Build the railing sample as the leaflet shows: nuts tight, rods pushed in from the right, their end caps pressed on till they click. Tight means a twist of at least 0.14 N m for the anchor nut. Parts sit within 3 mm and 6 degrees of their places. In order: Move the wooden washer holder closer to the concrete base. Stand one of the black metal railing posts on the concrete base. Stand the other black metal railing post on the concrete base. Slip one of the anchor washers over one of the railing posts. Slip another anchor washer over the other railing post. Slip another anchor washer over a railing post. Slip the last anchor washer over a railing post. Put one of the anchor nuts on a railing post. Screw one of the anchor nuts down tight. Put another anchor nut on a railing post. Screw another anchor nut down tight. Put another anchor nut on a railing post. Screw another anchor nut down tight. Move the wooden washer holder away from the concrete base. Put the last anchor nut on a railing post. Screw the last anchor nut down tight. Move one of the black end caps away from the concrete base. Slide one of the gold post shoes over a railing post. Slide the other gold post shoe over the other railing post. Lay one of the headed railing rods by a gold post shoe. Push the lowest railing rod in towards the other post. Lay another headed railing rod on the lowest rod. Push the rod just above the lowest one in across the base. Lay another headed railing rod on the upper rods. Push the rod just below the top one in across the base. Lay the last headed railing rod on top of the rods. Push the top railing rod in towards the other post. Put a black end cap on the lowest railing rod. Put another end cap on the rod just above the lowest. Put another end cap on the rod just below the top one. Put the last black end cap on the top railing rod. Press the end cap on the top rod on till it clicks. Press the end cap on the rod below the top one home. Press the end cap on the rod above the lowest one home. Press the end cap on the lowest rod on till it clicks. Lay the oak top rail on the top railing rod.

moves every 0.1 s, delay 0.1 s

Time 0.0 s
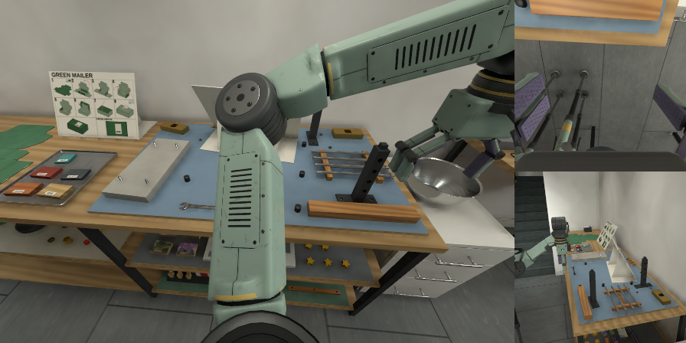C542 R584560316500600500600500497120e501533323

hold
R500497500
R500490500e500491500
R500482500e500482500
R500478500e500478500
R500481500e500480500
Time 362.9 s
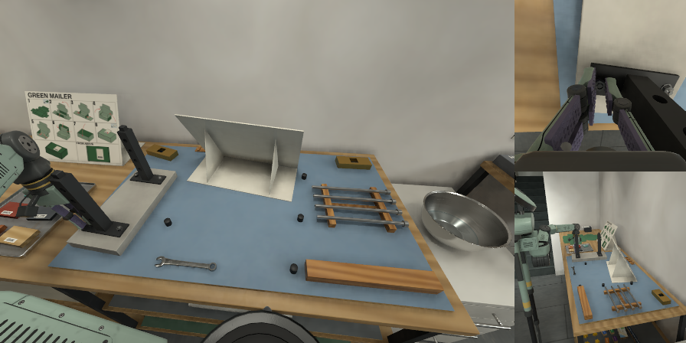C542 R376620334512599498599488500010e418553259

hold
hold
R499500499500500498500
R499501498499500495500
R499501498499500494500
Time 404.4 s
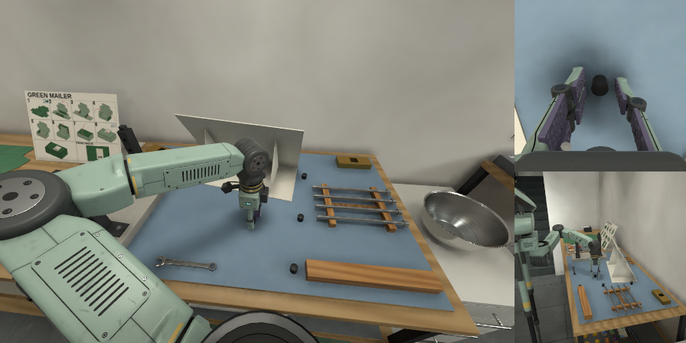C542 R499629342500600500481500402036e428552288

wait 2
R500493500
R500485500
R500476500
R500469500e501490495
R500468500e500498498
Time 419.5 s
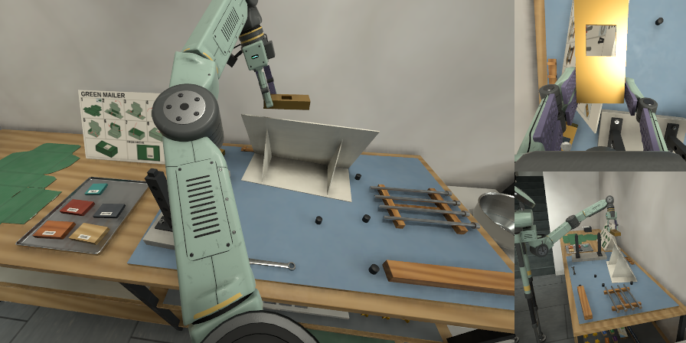C542 R512553398531595497492500400053e476536321

B497541500
B497540500
B497538501
B498537501
B498536501
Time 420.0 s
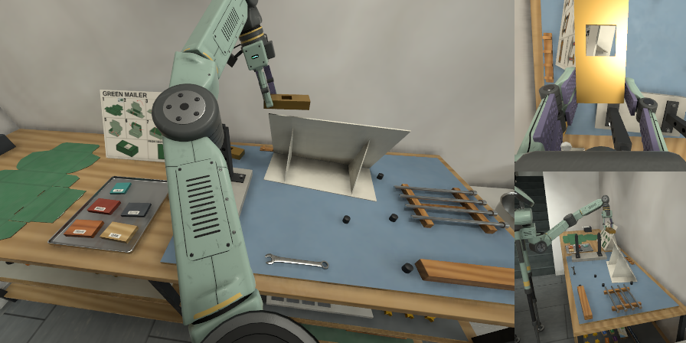C542 R512554398531595497492500400053e476536320

B498534500
B497532500
B498530501
B498529501
B498527500
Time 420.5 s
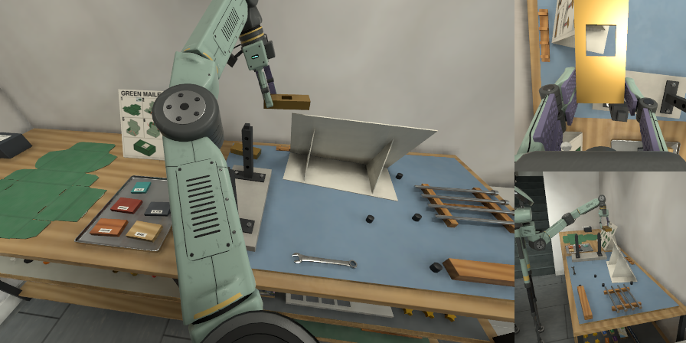C542 R512553398531595497492500400053e476536321

B498525500
B498523500
B499521501
B499519501
B499517500
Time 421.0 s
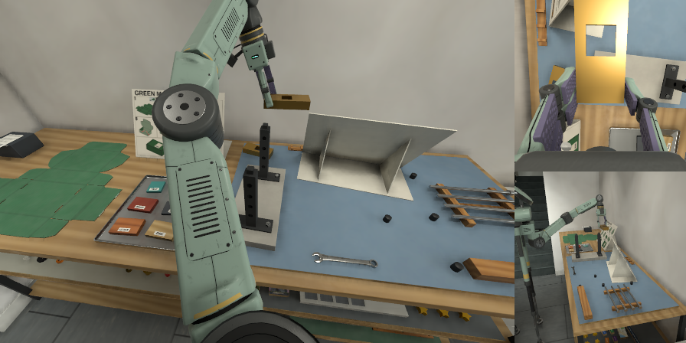C542 R512553398531595497492500400053e477536320

B499515500
B499512500
B499510500
B499508500
B500505500
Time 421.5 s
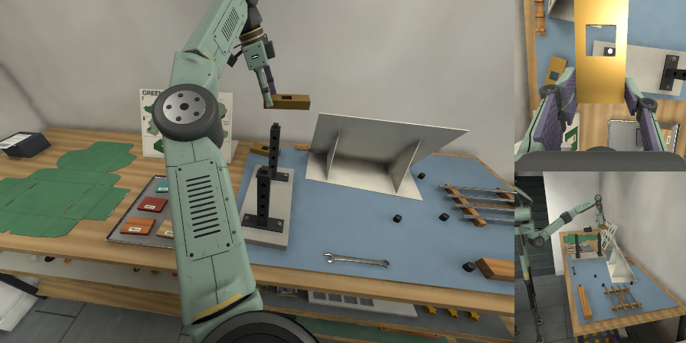C542 R512554398531595497492500400053e477536320

B500503500
hold
hold
hold
hold
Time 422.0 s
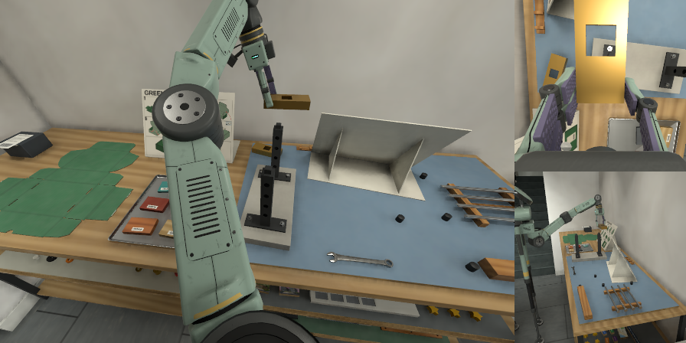C542 R512554398531595497492500400053e477536321

R496503498500502500500
R492508496500503500500
R489514494500505499500
R489518494500506499500
R491515495500505500500
